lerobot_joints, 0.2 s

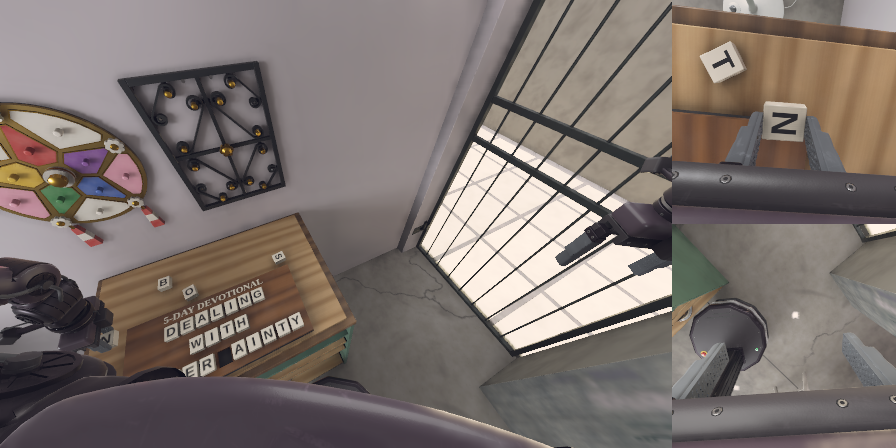R joints -5 132 3 110 -69 37 120, 402 -417 380, 0 0 -100, 0 -100 0, 110. L joints 33 109 -82 100 -47 -2 33, 182 622 93, -12 17 -98, 80 59 1, 39. Torso joints 797. Base. Camera 130 13 724, 64 10 -76, 16 -99 0
{"right_j1.pos": -5.0, "right_j2.pos": 132.0, "right_j3.pos": 2.7, "right_j4.pos": 110.4, "right_j5.pos": -69.4, "right_j6.pos": 37.4, "right_j7.pos": 120.4, "right_grip.pos": 100, "left_j1.pos": 32.6, "left_j2.pos": 108.5, "left_j3.pos": -82.2, "left_j4.pos": 100.2, "left_j5.pos": -46.6, "left_j6.pos": -2.5, "left_j7.pos": 32.8, "left_grip.pos": 35, "t1.pos": 797.1, "forward.pos": 0.0, "left.pos": 0.0, "turn_left.pos": 0.0}

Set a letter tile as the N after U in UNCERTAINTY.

{"right_j1.pos": -5.1, "right_j2.pos": 132.0, "right_j3.pos": 2.9, "right_j4.pos": 110.3, "right_j5.pos": -69.3, "right_j6.pos": 37.4, "right_j7.pos": 120.4, "right_grip.pos": 100, "left_j1.pos": 33.8, "left_j2.pos": 113.2, "left_j3.pos": -85.4, "left_j4.pos": 111.8, "left_j5.pos": -45.0, "left_j6.pos": -7.4, "left_j7.pos": 37.4, "left_grip.pos": 26, "t1.pos": 797.2, "forward.pos": 0.0, "left.pos": 0.0, "turn_left.pos": 0.0}
